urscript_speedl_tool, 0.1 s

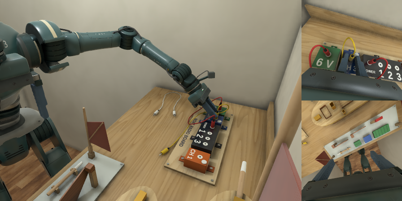R -262 224 305, 0 100 0, -68 0 -74, 110. L 252 448 680, 64 69 -34, -46 -1 -89, 22. Base. Camera 516, 0 49 87, 100 1 0

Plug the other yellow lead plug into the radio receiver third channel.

speedl(in_tool([0.000, 0.000, 0.000, 0.00, 0.00, 0.00]), a=5) # right
rq_move(0) # right
speedl(in_tool([0.000, 0.002, -0.007, 0.00, 0.00, 0.00]), a=5) # left
rq_move(205) # left
set_base([0.000, 0.000, 0.00])
